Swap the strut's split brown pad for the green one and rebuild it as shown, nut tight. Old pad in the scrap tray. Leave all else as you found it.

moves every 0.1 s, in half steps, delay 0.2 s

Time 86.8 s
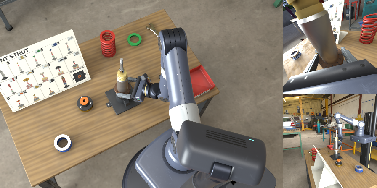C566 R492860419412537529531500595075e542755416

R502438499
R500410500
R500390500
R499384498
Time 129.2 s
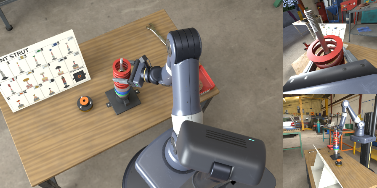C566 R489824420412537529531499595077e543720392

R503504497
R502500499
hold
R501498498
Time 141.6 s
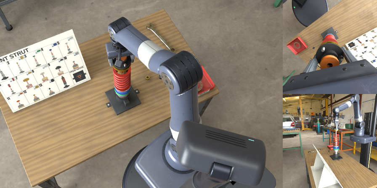C566 R495802418500600499402500480075e537701358

R501524498
R502524499
R502522499
R502518499
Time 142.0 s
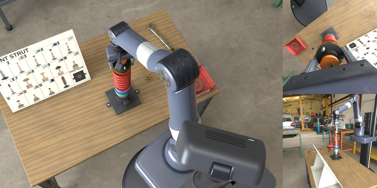C566 R495807418500600499402500480075e535703361

R501510498
R501508498
hold
hold
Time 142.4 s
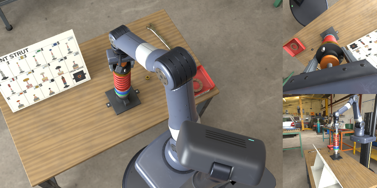C566 R495812418500600499402500480075e534704363

R502500499500500500515
hold
hold
hold
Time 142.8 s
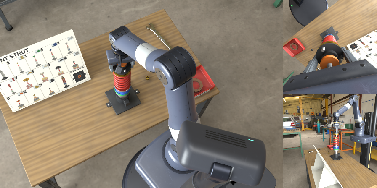C566 R495812418500600499402500480083e534704363

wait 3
R500500500
hold
hold
R501500498
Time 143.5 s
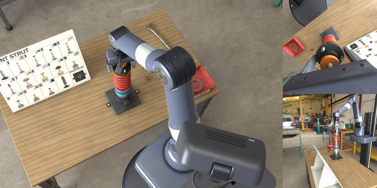C566 R495812418500600499402500480090e534704363

hold
hold
R502480499
R502458499
R502430499
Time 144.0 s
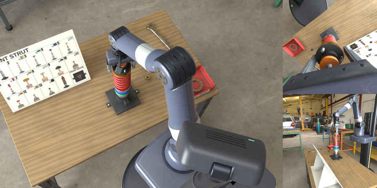C566 R495811418500600499402500480090e534703362

R502412499500500500460
R501422502500500500460
R500446506500500500460
R499472532499498498500
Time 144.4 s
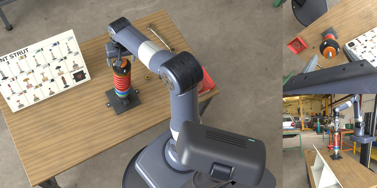C566 R495795418500600500402500480076e539700356

R501494558499494498500
R506526582498490501500
R514550590498484501500
R525574584500478500500
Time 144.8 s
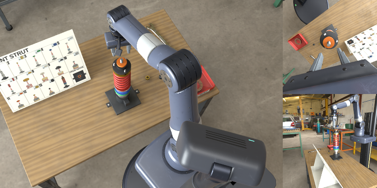C566 R495793429500600499403500476045e536703363

R533590568500474500500
R538600549500472500500
R540606536502472499500
R544610522502470499500
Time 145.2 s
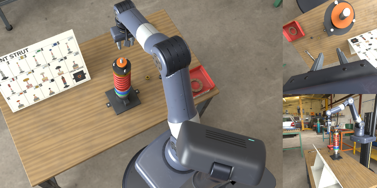C566 R501812445500600498409499458045e533713380

R544606514502470499500
R546610507502468499500
R545608503502468499500
R545610497500468500500
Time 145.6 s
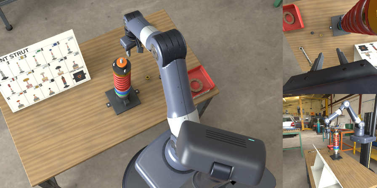C566 R510836449501600498421500439045e533722391

R544610493500468500500
R543608491502468501500
R543610489502468501500
R538606489502468501500
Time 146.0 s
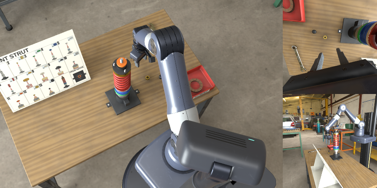C566 R519860448501600499438500421045e534733402

R535602490502468501500
R524574495502478499500
R510548499500488500500
R504522499500494500500
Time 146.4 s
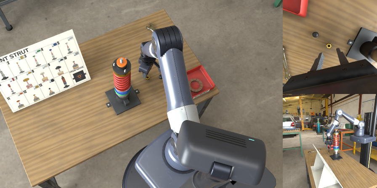C566 R526881446501600500457500410045e536747411

R502506499
hold
hold
R501512498
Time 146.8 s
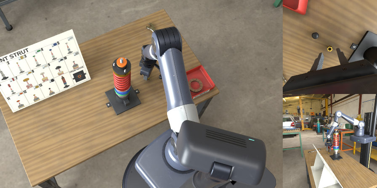C566 R527885447501600500459500409045e536750412

R501528498501500502500
R502538499
R500538500
R499528498
R499518498
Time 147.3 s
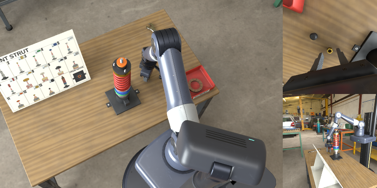C566 R527891447500600500459500409045e535756415

hold
R502502499
R502500499500502500468
hold
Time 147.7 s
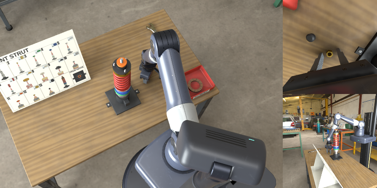C566 R527895447500600500459500409045e535758415

hold
hold
hold
hold
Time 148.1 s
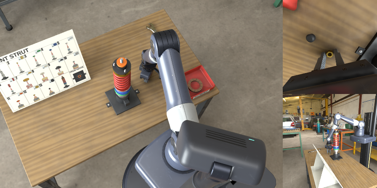C566 R527895447500600500458500409019e535758415

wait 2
R499482498
R499464498502498499500
R496454495500494500500
R491446492500486500500
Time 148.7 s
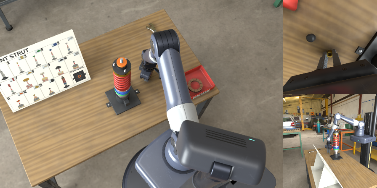C566 R527892447500600500459500409018e535755414

R483426486500468500500
R478408482500452500500
R478394483500442500500
R481388487500440500500
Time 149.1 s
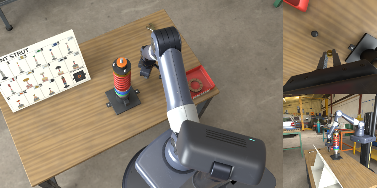C566 R524879445500600500475500403018e534742408

R486384489499440498500
R489384493498440499500
R490384495498440501500
R490388495500442500500
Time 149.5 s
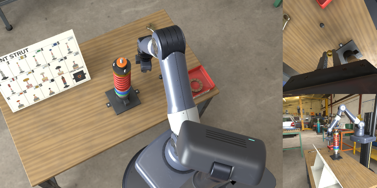C566 R520851442500600500526500403018e535724395

R489384491500440500500
R488384489500440500500
R485388486499442498500
R480388481499440498500
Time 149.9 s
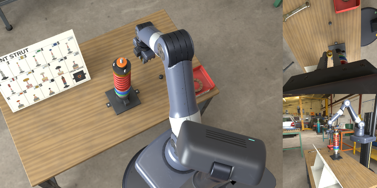C566 R518829440500600500561500421018e539712381

R474390476500438500500
R470396469498438501500
R461402461498438501500
R453410454500440500500
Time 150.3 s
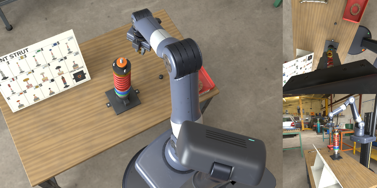C566 R513805436500600501590500456018e541704367

R446422443500442500500
R440434439498446501500
R446456445498458501500
R461480459500472500500
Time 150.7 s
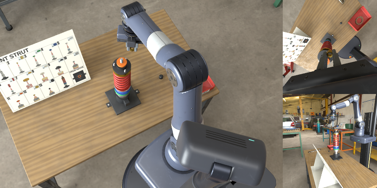C566 R502787425500600500600500500018e542699355

R481504478500486500500
R496516493
R502514499
hold
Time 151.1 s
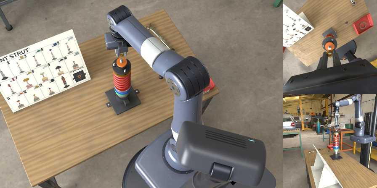C566 R495785418500600500598500518018e541699353

hold
hold
R500512500
R500524500
R499530498
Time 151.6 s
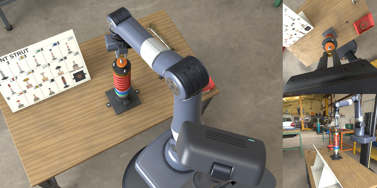C566 R495785418500600500598500518018e541699353

R501526498
R502522499
R502518499
R502516499
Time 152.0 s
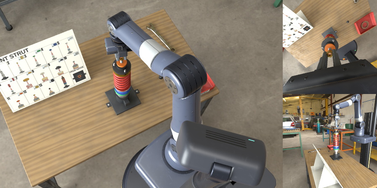C566 R495792418500600500598500518018e540700355

R500512500
R500512500
R502510499
hold
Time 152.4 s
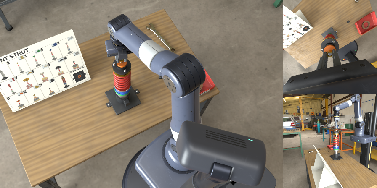C566 R495795418500600500598500518018e539700356

hold
R499502498501548502500
R499502498501596502500
R499504498501616502500
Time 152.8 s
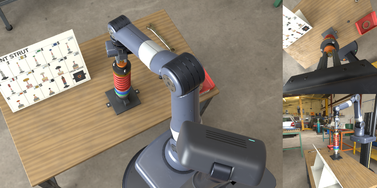C566 R495796418500600500599500514018e539700356

R499502498499616502500
R499504498499618502500
R499504498501616502500
R501504498501616502500
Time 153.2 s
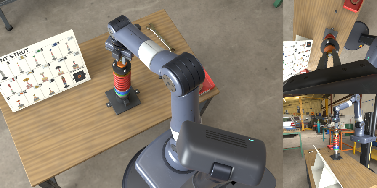C566 R495796418500600500575500434018e539700356

R501504498501616502500
R501502498501620502500
R501502498501620502500
R501502498501618502500
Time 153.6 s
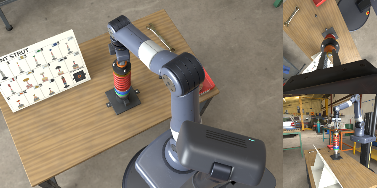C566 R495796418501600500488500401018e539700356

R501502498501616502500
R501502498501616502500
R501504498501616502500
R501504498501616502500
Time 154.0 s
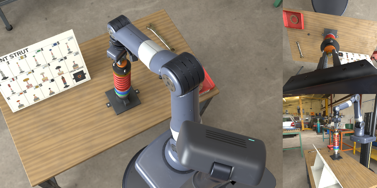C566 R495796418501600500422500437018e538700356

R501504498501618502500
R501502498501618502500
R499502496501618502500
R499502496501618502500
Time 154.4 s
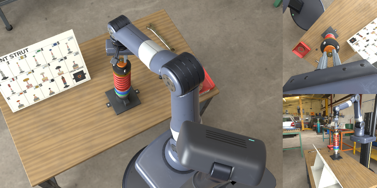C566 R495796418500600500402500518018e538700356

R499502496501618502500
R499502498501616502500
R499502498501616502500
R499502498501618502500
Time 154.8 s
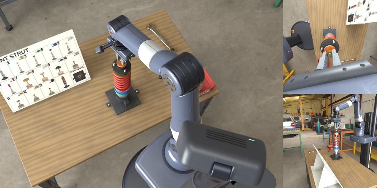C566 R495796418501600500451500587018e538700356

R499504498501610502510
R499502498501568502500
R499502498
hold
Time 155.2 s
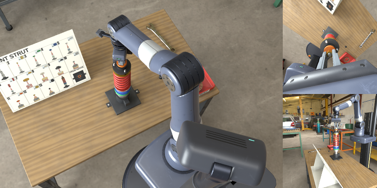C566 R495796418501600499532501595028e538701356

hold
hold
R502498499500452500500
R502496499500404500500
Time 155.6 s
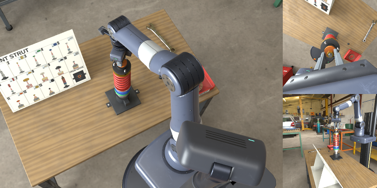C566 R495796418500600500533500594028e538700356

R502496499500388500500
R502498499500384500500
R500500500500384500500
R500500500500382500500
